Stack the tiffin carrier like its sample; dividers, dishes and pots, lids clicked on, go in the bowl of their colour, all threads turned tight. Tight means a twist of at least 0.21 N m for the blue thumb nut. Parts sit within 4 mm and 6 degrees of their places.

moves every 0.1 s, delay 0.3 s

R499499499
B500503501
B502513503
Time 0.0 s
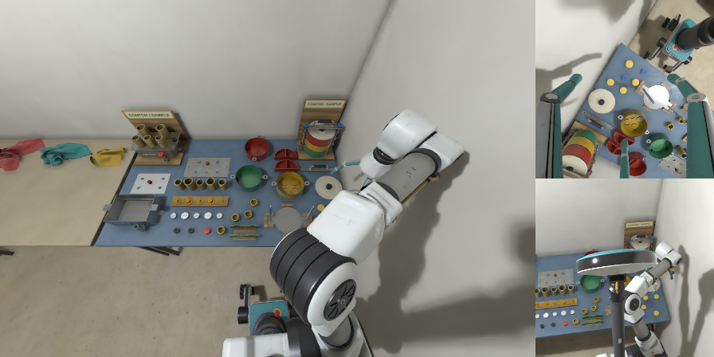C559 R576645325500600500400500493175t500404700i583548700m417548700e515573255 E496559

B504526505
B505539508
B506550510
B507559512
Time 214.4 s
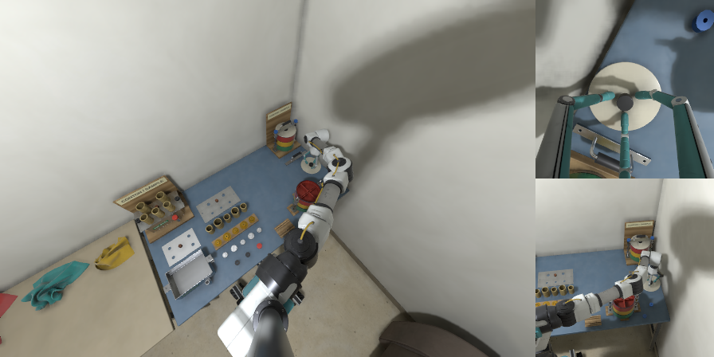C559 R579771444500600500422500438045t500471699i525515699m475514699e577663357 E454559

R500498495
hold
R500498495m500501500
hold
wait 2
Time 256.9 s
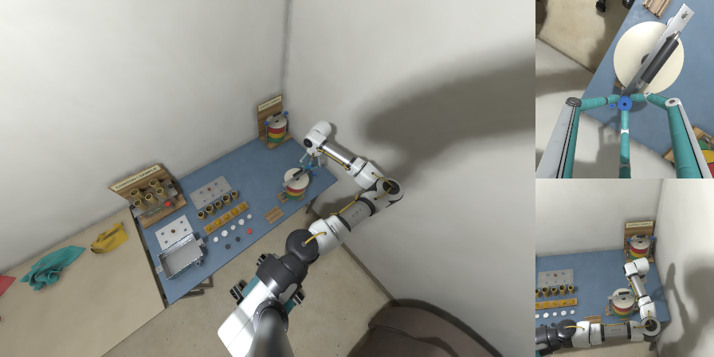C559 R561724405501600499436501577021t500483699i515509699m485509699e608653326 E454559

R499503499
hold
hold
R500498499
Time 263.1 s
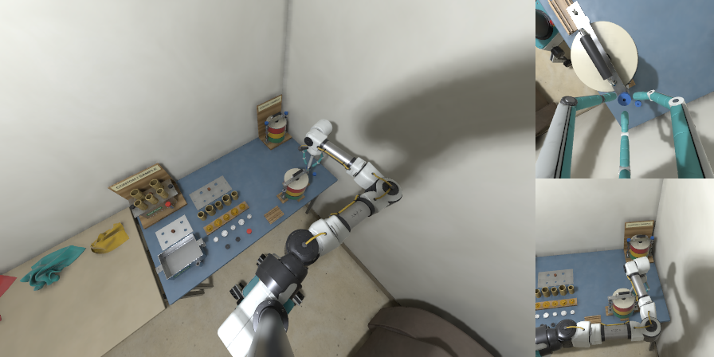C559 R561722406500600500521500598029t500479700i518510700m482511700e608654326 E454559

R500498499500430500500t500503499i497498499m503498499e499502502
R499499499500430500500t500510497i488493496m512493496
R499499499500430500500t500496502i505504503m495503503
R500499498500429500500
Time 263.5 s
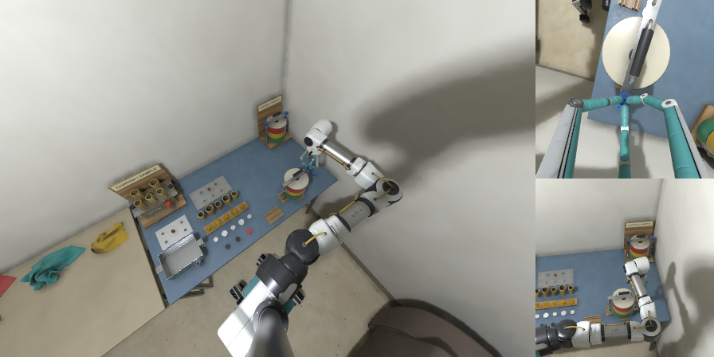C559 R561722406500600500443500582001t500492697i505503697m494503697e608654326 E454559

R500498498500429500500e500500500
R500498498500430500500
R499498499500430500500i501500500e499505502
R499499499500430500500
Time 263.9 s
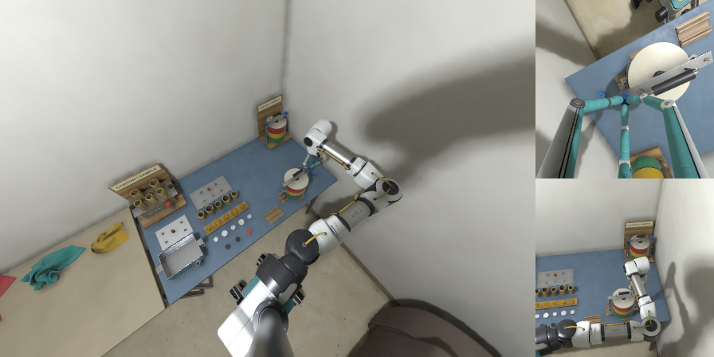C559 R561722406500600500401500513010t500488699i510506699m490506699e608654326 E454559

R499499499500430500500
R500499498500430500500
R500498498500430500500e500501500
R500498498500429500500
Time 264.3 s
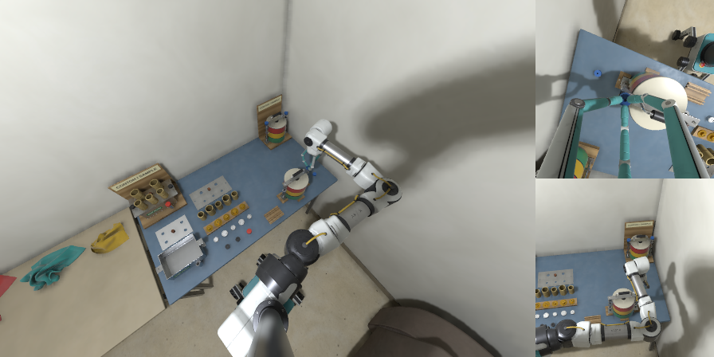C559 R561722406500600500423500436011t500488699i511506699m490506700e608655326 E454559

R500498499500429501500
R500499499500429500500e499501502
R500500499500434500500
R499503498501453500500
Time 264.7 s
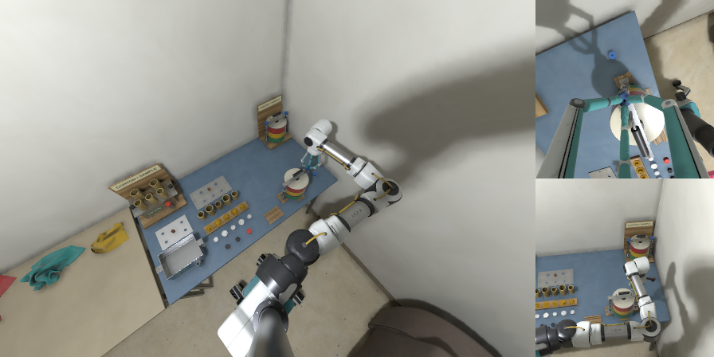C559 R561722406500600500496500400011t500488699i511506699m490506700e608654326 E454559

R499506498500479500500
R499506498500515500500
R500504499500544500500e499503502
R500504499500562500500
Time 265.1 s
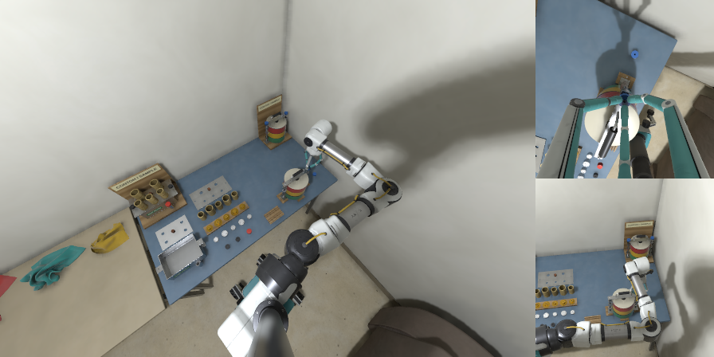C559 R561723406500600500553500415011t500488699i511506699m490505699e608655326 E454559

R500504499500569500500t500499501m498501501
R500504499500571500500
R500504499500572500500i499501501e500499500
R500504499500571500500e499503502
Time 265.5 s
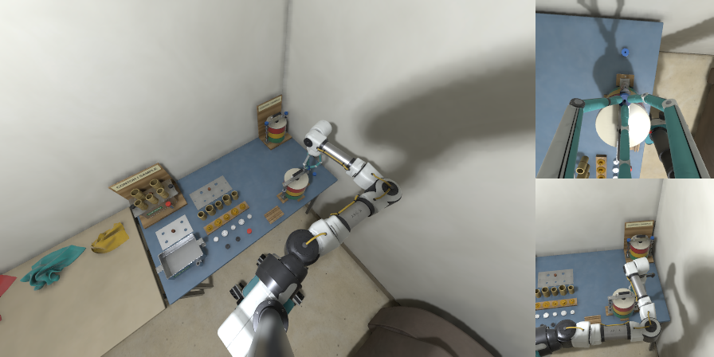C559 R561723406500600500498500400011t500488699i511506699m490506699e608655327 E454559

R500504499500571500500m497501501
R500504499499571501500t500498501
R500504499499572501500
R500504499499572500500i499501501e500500500
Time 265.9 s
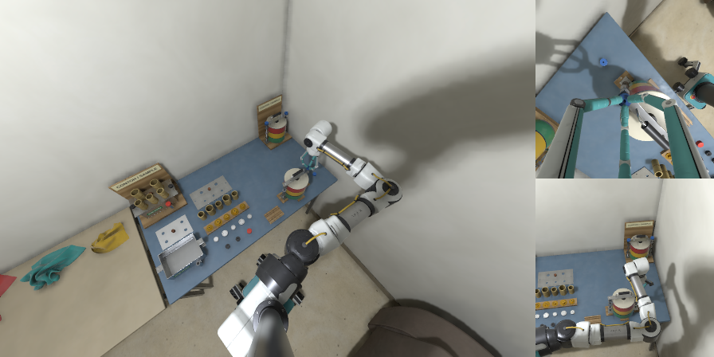C559 R561723407500600501425501434011t500489699i511506699m490506699e608655327 E454559

R500504499500572500500e500502500
R500504499500571500500t500497501e500502500
R500504499500571500500i499501501m497501501e500501500
R500504499499571500500e499501502
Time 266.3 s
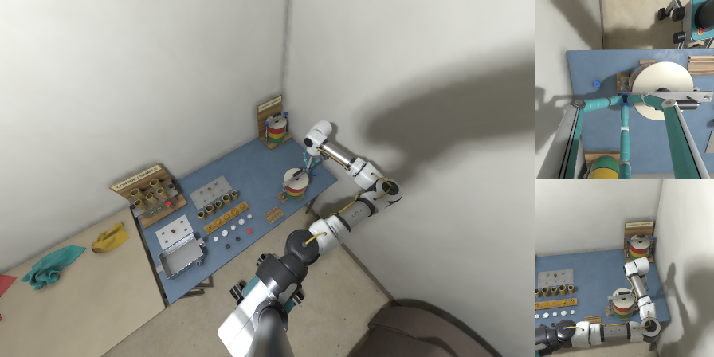C559 R561723407500600500401500511011t500488699i511506699m489506699e608655327 E454559

R500504499499572500500
R501504499500572500500t500497501
R501504499500572500500
R501504499500572500500e500500500
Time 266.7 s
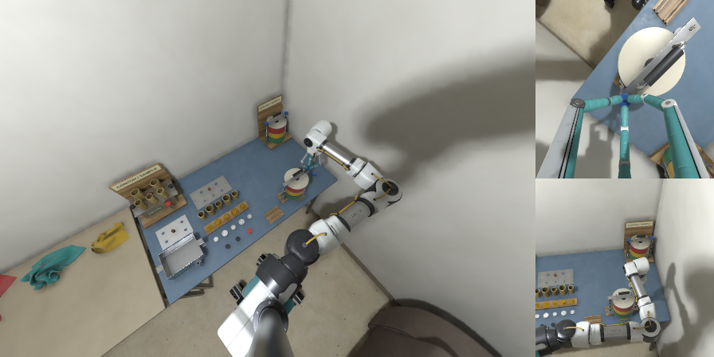C559 R561723407500600500440500580012t500488699i511506699m489506699e608655327 E454559

R501504499499572500500m498502501e500502500
R500504499499571500500t500497501i499502501e500502500
R500504499499571500500e500501500
R500504499500571500500e500500500
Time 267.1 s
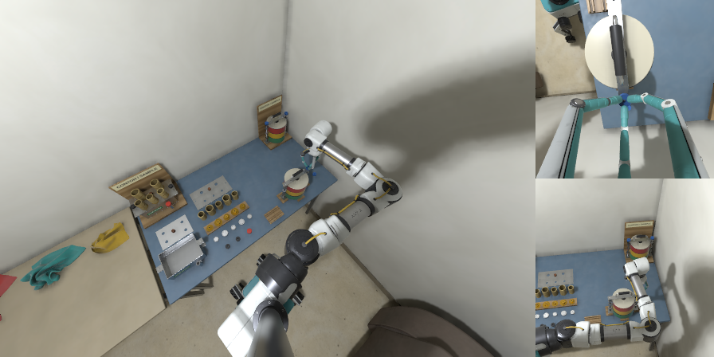C559 R561723407500600500519500598012t500488699i511506699m489506699e608654327 E454559

R500504498500572499500m499502502e500500500
R500504498499572500500e500500500
R500504498499572500500e500499500
R500504499499571500500t500501499e500500500
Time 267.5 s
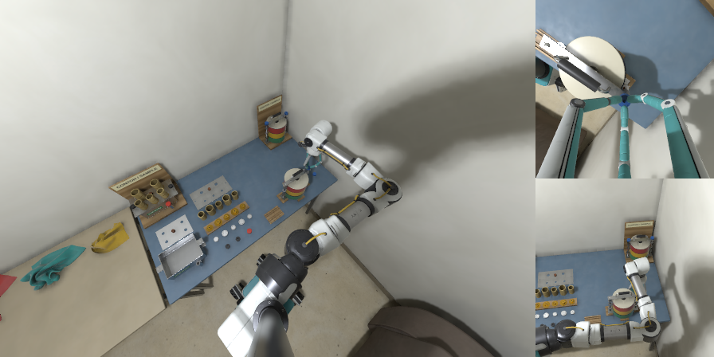C559 R561723407500600501585500552012t500487700i510506700m489506699e608655327 E454559

R500504499499567500500t500502499i500502501e500500500
R500504499500548500500m498501501
R500504499500527500500t500501500
Ri501502501m498500501
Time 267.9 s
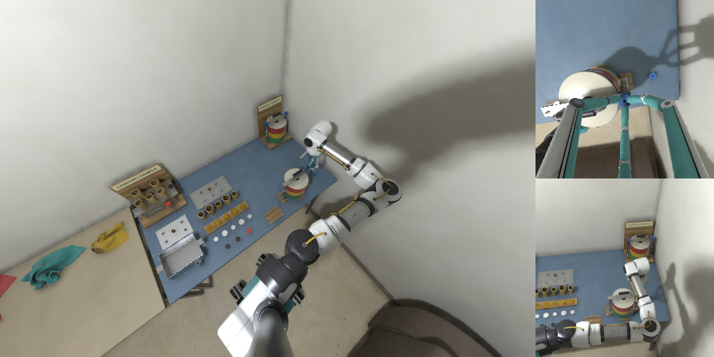C559 R561723407500600500596500474012t500486700i510506700m490507700e608655327 E454559

hold
Ri502502501
R500503499
R500500499
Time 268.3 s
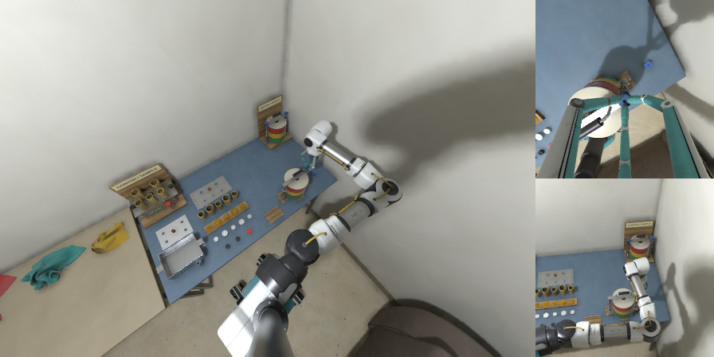C559 R561723407500600500588500452012t500487699i509506699m489507700e608655327 E454559

R500496499500497500500i503502501
R500496499500477500500
R499496498500455500500i502501500
R499497498500439500500i499499499m501500499e499502502
R499498498500432500500i499498499
R499498498500431500500
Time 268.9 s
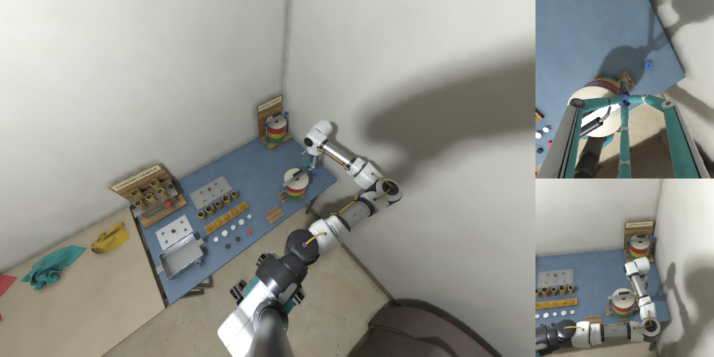C559 R561723406500600500594500465015t500487699i512508700m488507701e608654326 E454559

R500499498500430500500
R499498498500430500500e500501500
R500499499500430500500
R499498499500430500500
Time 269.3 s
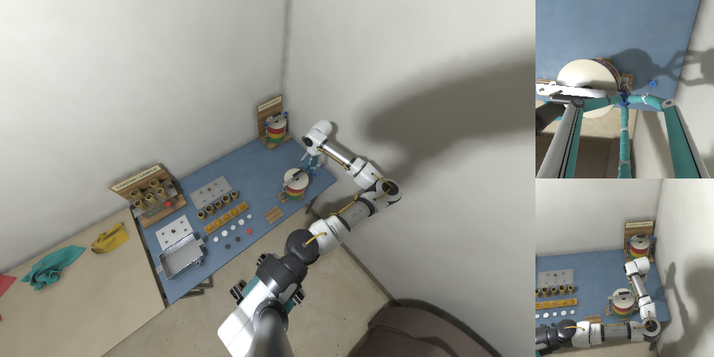C559 R561723406500600500591500541013t500487699i511507699m489507700e608654326 E454559

R500499499500430500500e499503502
R499499498500430500500
R499499498500430500500
R500498499500430500500
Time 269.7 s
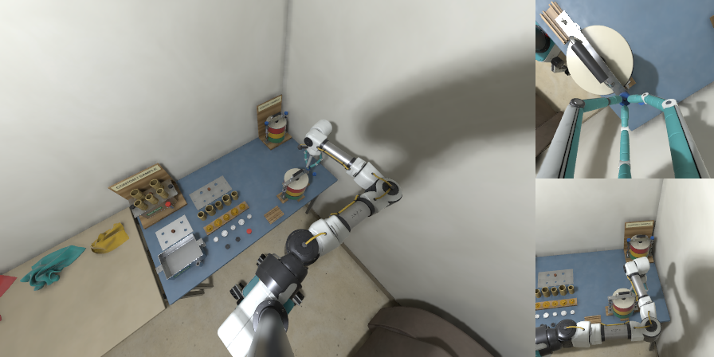C559 R561722406500600500531500595013t500487699i511506699m489507700e608654326 E454559

R500498499500430500500e500501500
R500498499500430500500
R500499499500430500500
R499499499500430500500e499502502
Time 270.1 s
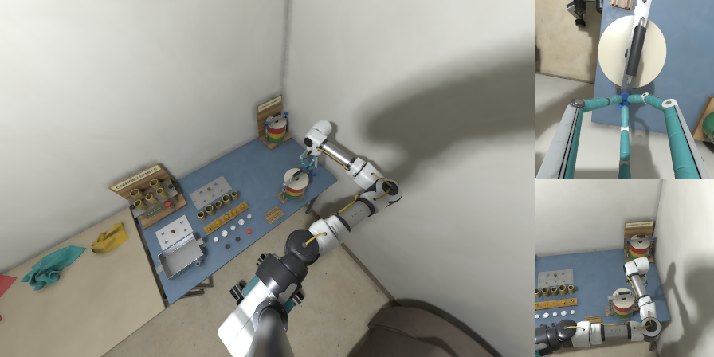C559 R561722406500600500451500587013t500487699i511506699m489507700e608654326 E454559

R499499498500430500500
R499498498500430500500
R500498498500430500500e500501500
R500498499500430500500
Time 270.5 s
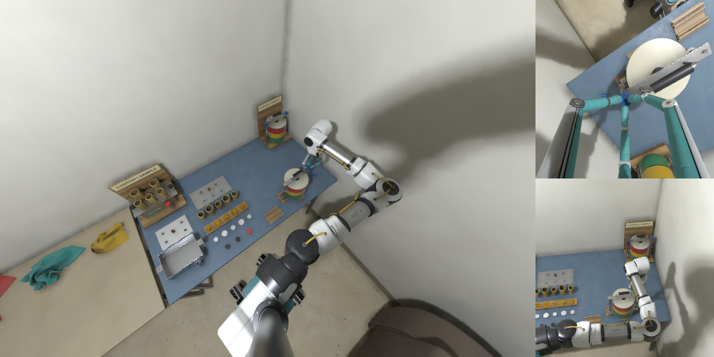C559 R561722406500600500403500523013t500487699i511506699m489507700e608655326 E454559

R500499499500430500500
R500499499500430500500e499502502
R499499498500430500500
R499499498500430500500
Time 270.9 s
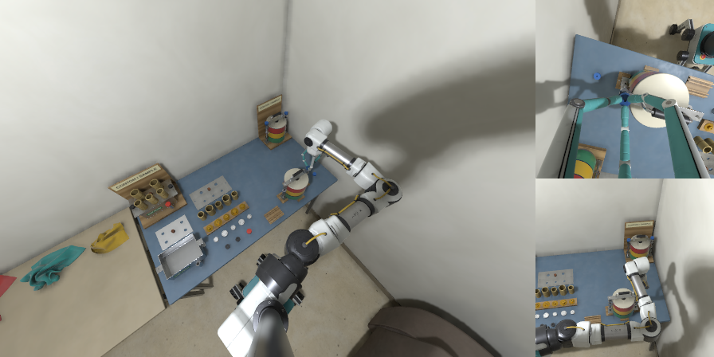C559 R561722406500600500417500444013t500487699i511506699m489507700e608655326 E454559

R499498499501430500500
R499498499501430500500e499501502
R500499498500434500500
R500503498500453500500
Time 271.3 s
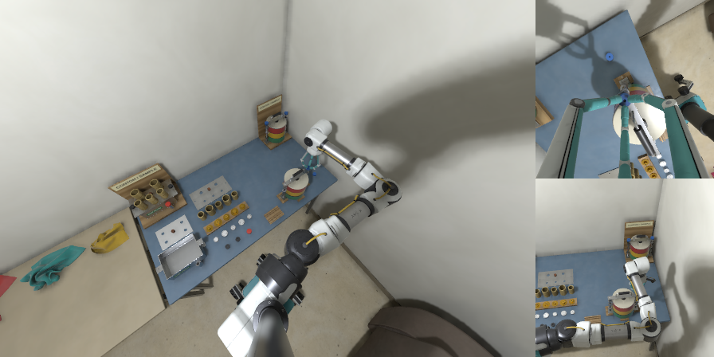C559 R561722406500600500485500401013t500487699i511506699m489507700e608655326 E454559

R500507499500479500500
R500506499500515500500
R500504499500544500500e499503502
R500504499500562500500m500499500
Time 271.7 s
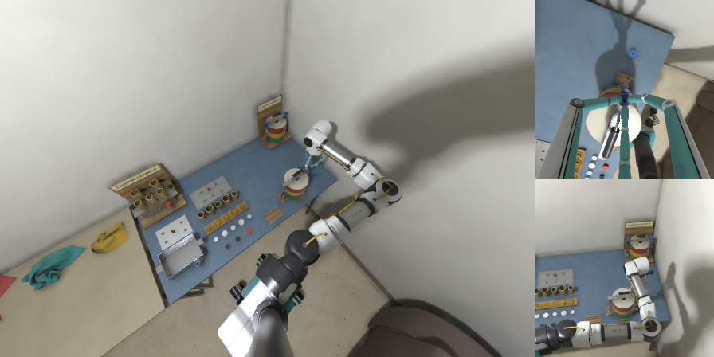C559 R561723406500600500551500414013t500487699i511506699m489507700e608655326 E454559

R500504499500569500500i499500500
R500504499500571500500t500501500m500498500
R500504499500572500500t500506498i493496498m507495498e499502502
R500504499499572500500t500511496i486493495m513492495
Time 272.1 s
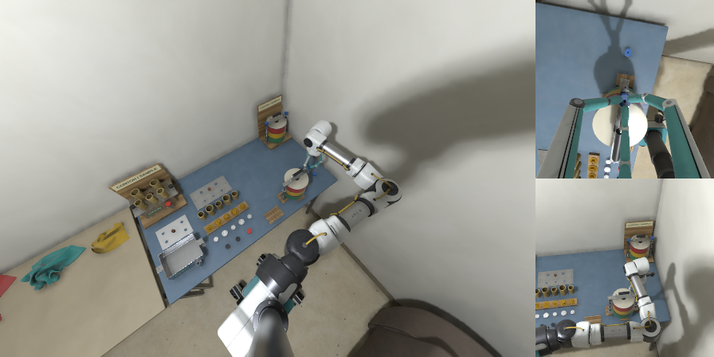C559 R561723407500600500507500400013t500488699i512506699m489507699e608655327 E454559

R500504499500572501500t500512496i483491494m515491494
R498502500500571501500t500494502i502504502m494503502
R498502499500571500500i504506503m492503503e499501502
R499502498499571500500
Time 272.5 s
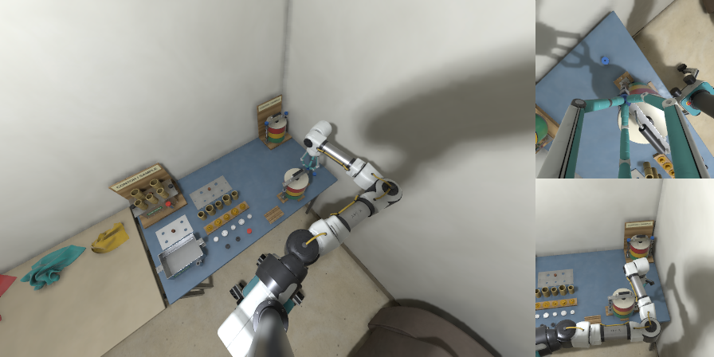C559 R561724406500600500431500427000t500494697i507501697m497503697e608655327 E454559

R500502498499571500500t500494502
R500502498500572500500t500493503i504507503m494502503
R500503498500572500500t500493503i504507503m493502503e499502502
R500503498500572500500i504507503
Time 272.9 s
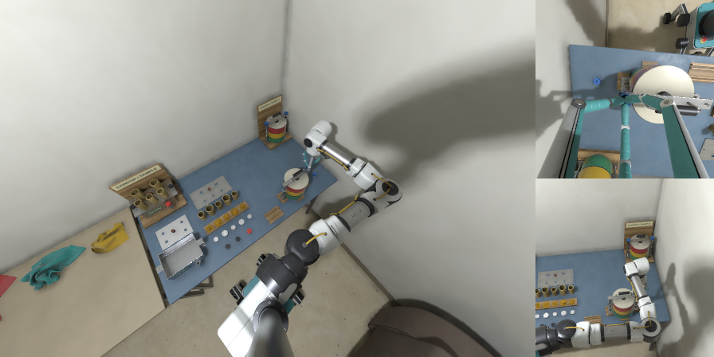C559 R561724407500600500400500501003t500492698i508502698m494505698e608655327 E454559

R500504499499571500500t500494502i505506502m493502502
R500504499499571500500t500494502i505506502
R500504499499571500500m493503502e499501502
R500504498500572500500t500494502e500502500
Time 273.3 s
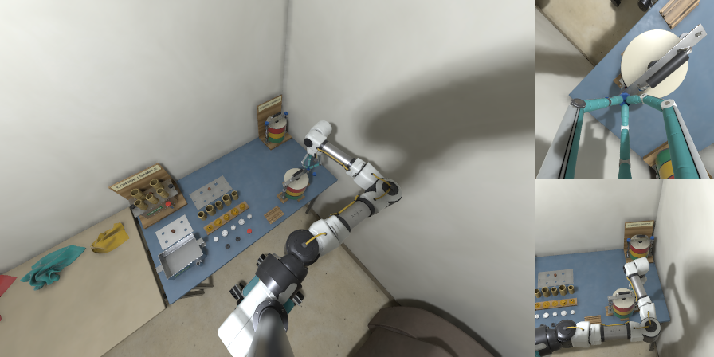C559 R561723407500600501433500575008t500489699i509505699m491505699e608655327 E454559

R500504498500572500500t500494502i505504502e500502500
R500504498500571500500t500494502
R499504498500571500500i504503502
R499504499500571500500t500493502e500500500
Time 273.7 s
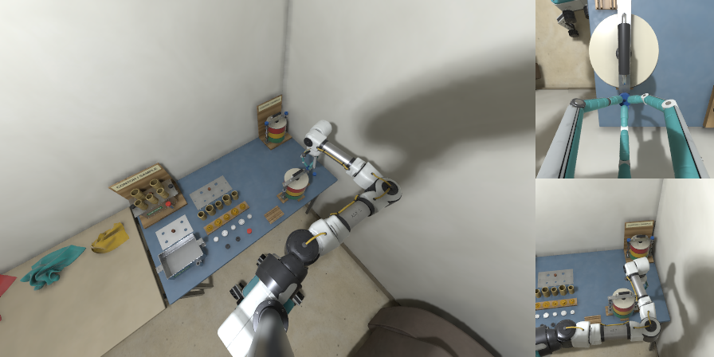C559 R561723407500600500510500600012t500488699i510507699m489506699e608655327 E454559

R499504499500572500500m501500500e500501500
R499504499500571500500m504499499e500502500
R499504499499571500500m504498499e500501500
R499504499499571500500i504503502e498500503
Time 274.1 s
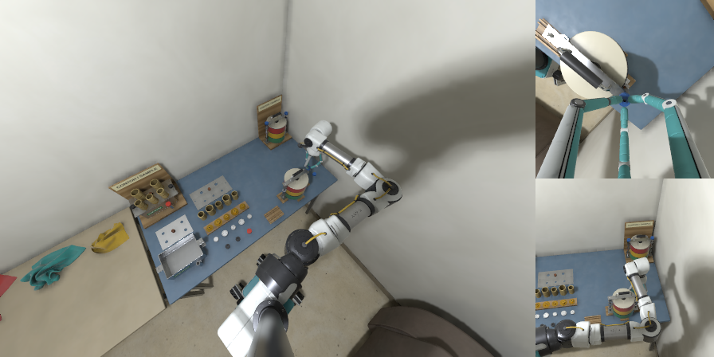C559 R561723407500600500580500560016t500488699i511507699m484508701e608655327 E454559

R499504500499568500500e499501502
R499504500500549500500i504502503e498500503
hold
Rt500499500
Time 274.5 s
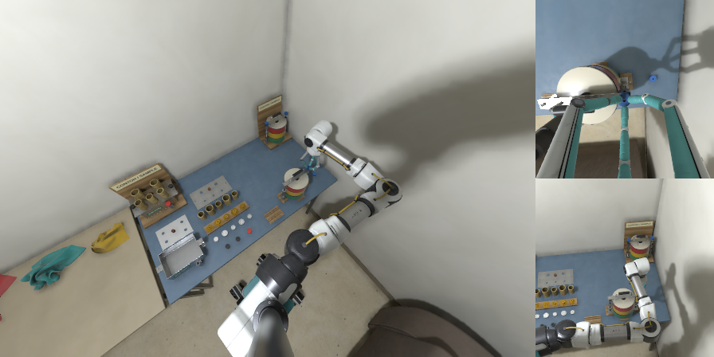C559 R561723407500600500598500482013t500488700i511507699m488506700e608655327 E454559

Rt500505499m502499499
Rt500505499m503498499
R499503499499501500500t500503499i506502503
R499500499t500502499m504498499
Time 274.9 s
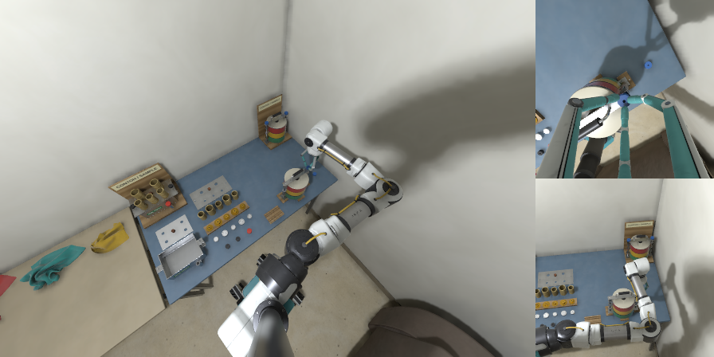C559 R561723407500600501588500452016t500483701i510507699m487508700e608654327 E454559

R499496499499497500500m504497498
R499496499500478500500
R499497499500456500500
R499497498500439500500i498499498m499501501e499501502
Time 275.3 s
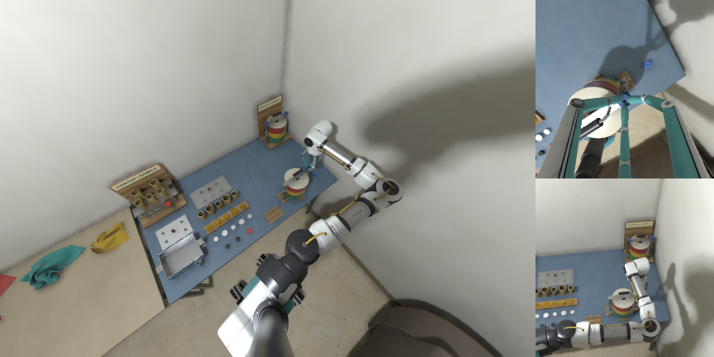C559 R561723406500600500588500452013t500487700i510507700m488507700e608654327 E454559

R499497498500432500500i496498497
R499498498500430500500
R500499498500430500500e499501502
R500499498500430500500i499500500
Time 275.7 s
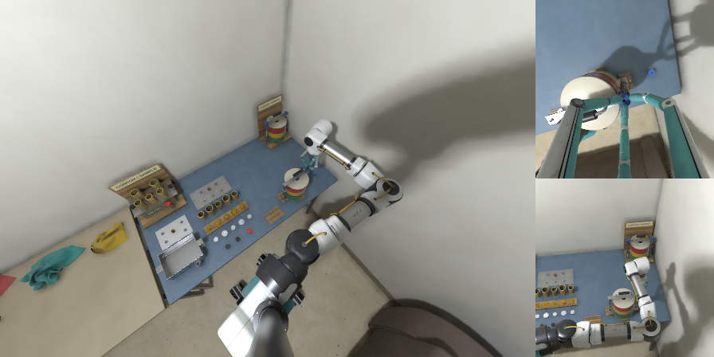C559 R561722406500600500600500501013t500488699i513508701m490505699e608654326 E454559

R500498499500430500500
R500499499500430500500e499502502
R499499499500430500500
R499499498500430500500
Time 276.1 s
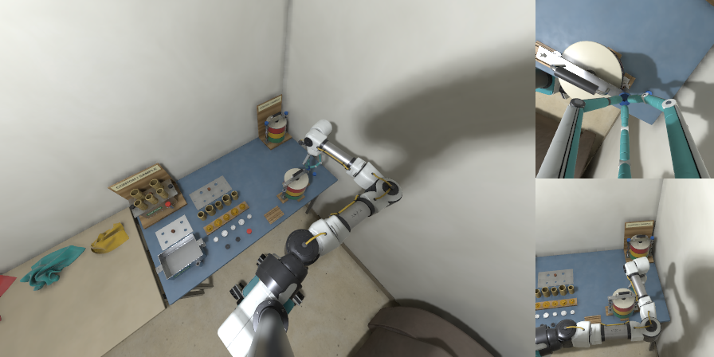C559 R561722406500600500567500574012t500488699i511506699m490506699e608655326 E454559

R499498498500430500500
R500498498500430500500e499502502
R500499499500431500500
R500499499500431500500
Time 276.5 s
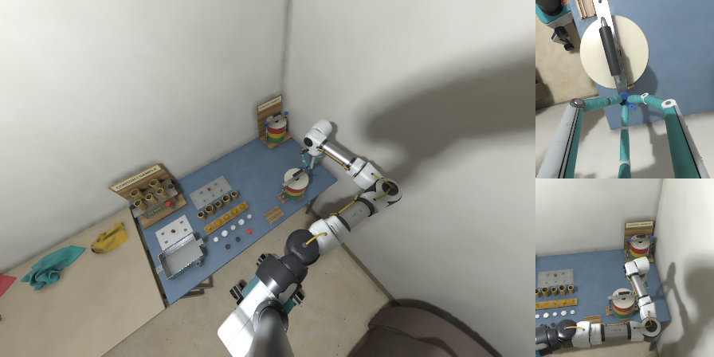C559 R561723406500600500491500600012t500488699i511506699m490506699e608655326 E454559

R500499499500430500500
R499498498500430500500e499502502
R499498498500430500500
R499499499500430500500
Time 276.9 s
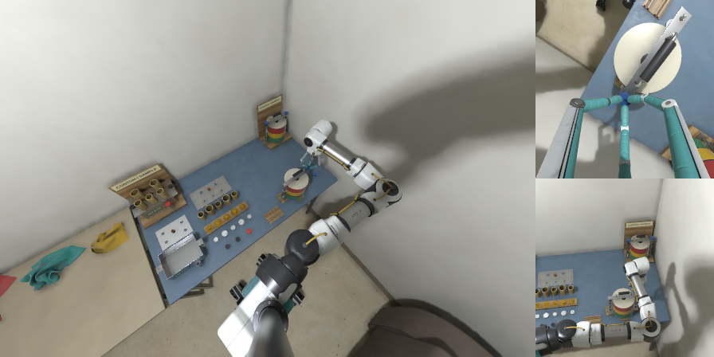C559 R561723406500600500421500561012t500488699i511506699m490506699e608655326 E454559

R500499499500430500500e499502502
R500499499500430500500
R500498499500430500500
R500498498500430500500
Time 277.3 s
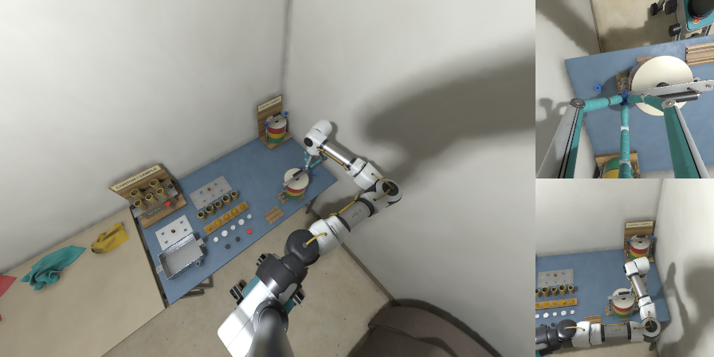C559 R561723406500600500401500483012t500488699i511506699m490506699e608655326 E454559

R499498498501430500500e499501502
R499498498501430500500
R499499499501430500500
R500499499500430500500e500501500
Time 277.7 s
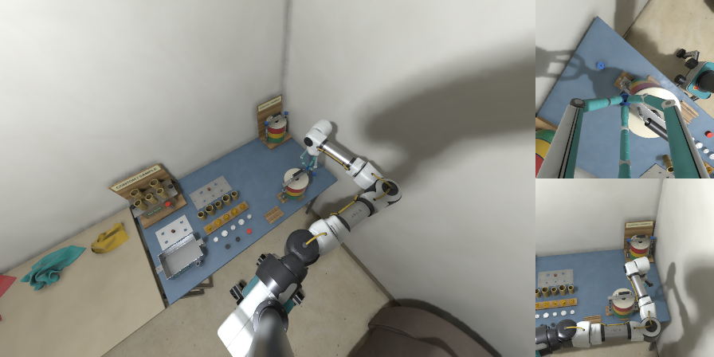C559 R561723406500600499446500416012t500488699i511506699m490506699e608655326 E454559

R500500499500434500500
R500503498500453500500
R500506498500479500500
R500506498500515500500
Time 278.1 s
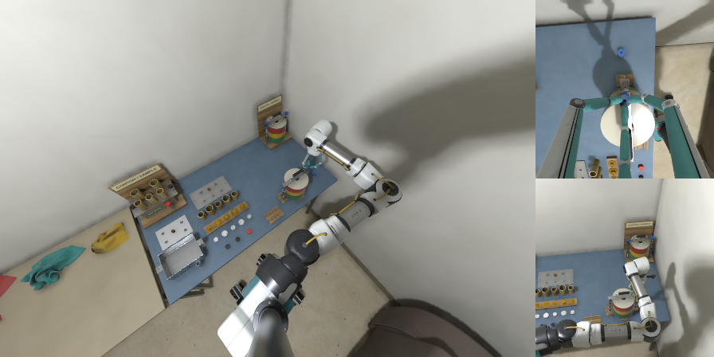C559 R561722406500600500525500403012t500488699i511506699m490506699e608655326 E454559

R500505499500543500500e499502502
R500504499500562500500m499500500e500502500
R499504499500569500500m498500501e500502500
R499504499500571500500e500501500
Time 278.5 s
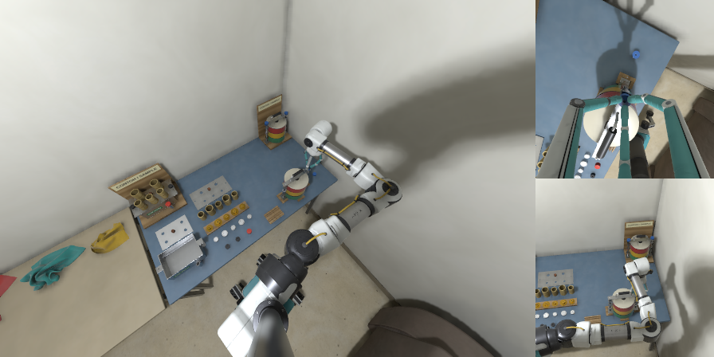C559 R561723406500600500542500409012t500487700i511506699m490506699e608655327 E454559

R499504499499572500500i500501501e498500503
R499504499499572500500e499501502
R499504500499572500500e500500500
R500504500500571500500i500502502m497500502e500501500
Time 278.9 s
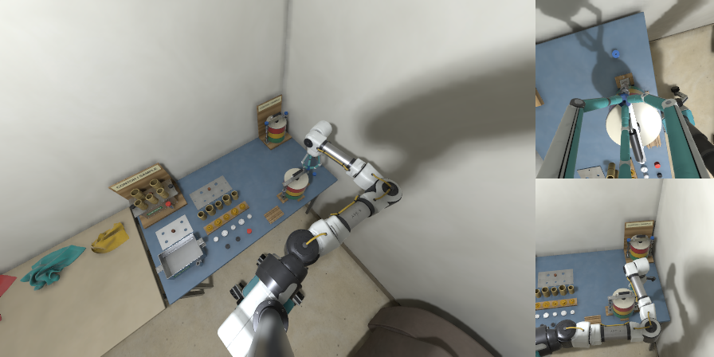C559 R561723407500600501466501406011t500488699i511505699m490507699e608655327 E454559

R500504500500571500500
R500504500500571500500i499502502
R500504500500572500500m496499501
R500504500500572500500e499501502
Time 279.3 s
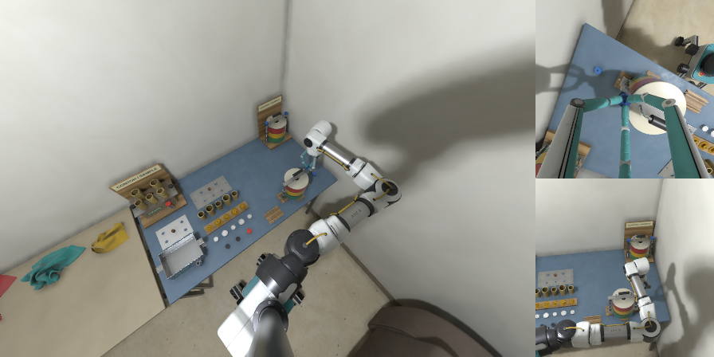C559 R561724407500600500408500462011t500488699i511505699m491507699e608656327 E454559

R500504500500572500500e500502500
R500504500500571500500i499503501e499503502
R501504500499571500500m496500501e499499501
R501504499499571499500e499500502
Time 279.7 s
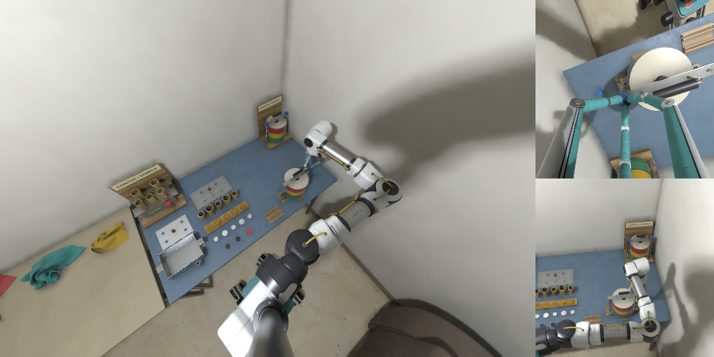C559 R561723407500600500409500542011t500488699i511505699m490506699e608655327 E454559

R501504499499572499500i499504501e500500500
R501504499500572499500e500500500
R501504499500572500500e500500500
R501504499500571500500i500504501e500500500
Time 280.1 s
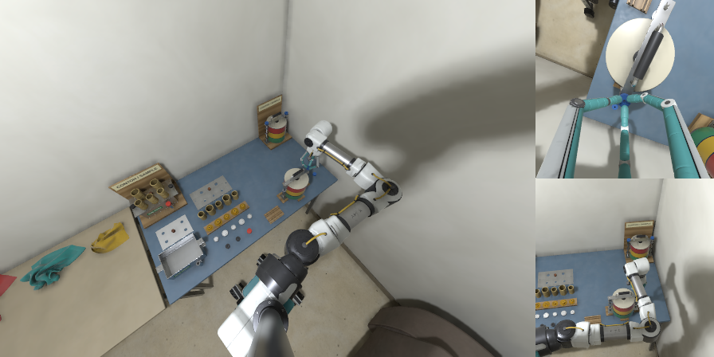C559 R561723407500600500469500595012t500488699i511505699m489506699e609655327 E454559

R501504499499571500500i500505501e500500500
R501504499499571500500m497500502e500500500
R501504498499572500500e500500500
R501504498499572500500e500500500
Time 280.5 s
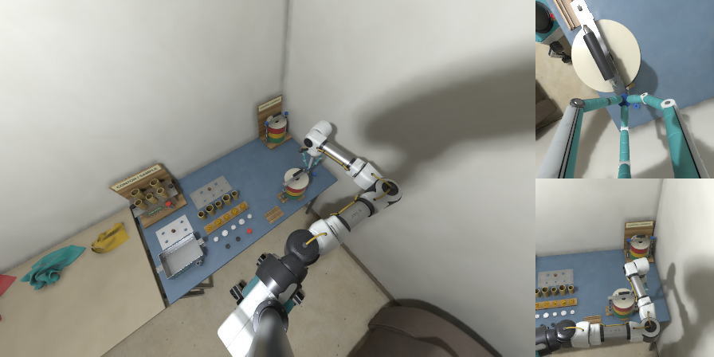C559 R561723407500600501549500587012t500488699i510505699m489506699e609655327 E454559

R500504498499572500500m497501502e500500500
R500504498499571500500e500500500
R500504498499568500500e500500500
R500504498500548500500i501503502
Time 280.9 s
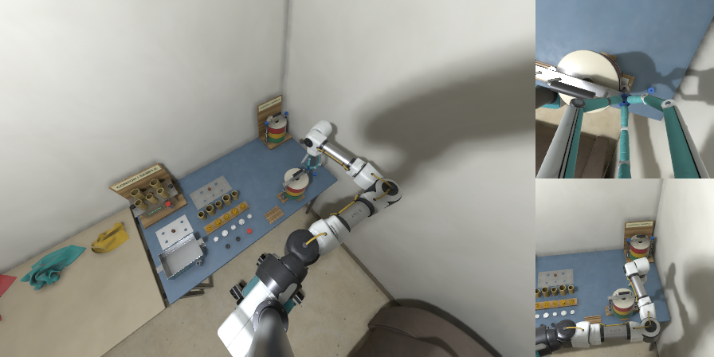C559 R561724407500600500597500522012t500488699i510507699m489506699e608655327 E454559

R500504498500526500500i502502502
Rm496501502
R499504498499503500500i503501501
hold
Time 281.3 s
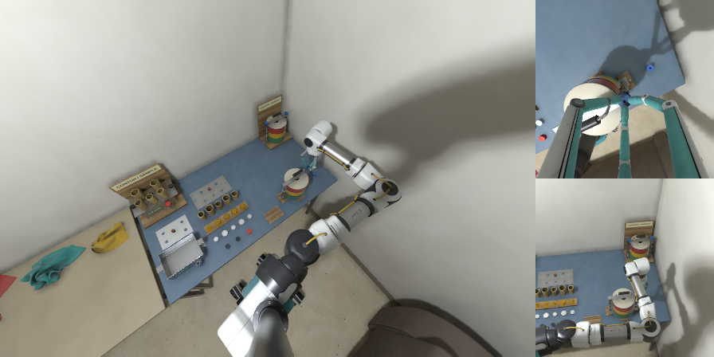C559 R561724407500600500589501455012t500488699i509508700m489506699e608655327 E454559

Ri503501501
hold
R499500498i503500502
R499497498500497500500
